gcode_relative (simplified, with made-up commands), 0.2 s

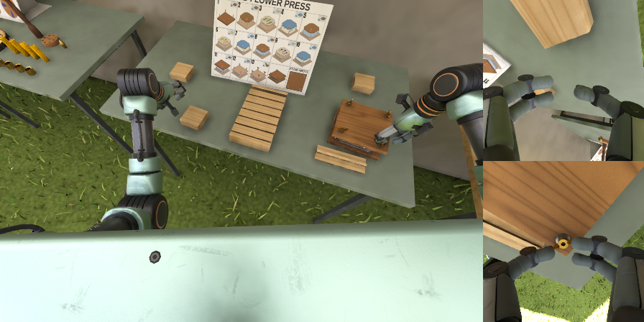R 436 -480 82, 0 0 -100, 19 -98 0, 20, tips 0 -19 129, 12 18 130, -12 18 130. L 634 231 86, 58 -1 -82, -47 82 -34, 24, tips 0 22 129, 12 -20 131, -12 -20 130. Base. Camera 116 -3 613, 45 -1 -89, -3 -100 0

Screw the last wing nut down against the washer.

T1 G91 G1 X0.1 Y0.2 Z0.9 A0.0 B0.0 C24.9 S20.2
T2 G91 G1 X0.0 Y0.0 Z0.0 A0.0 B0.0 C0.0 S24.6
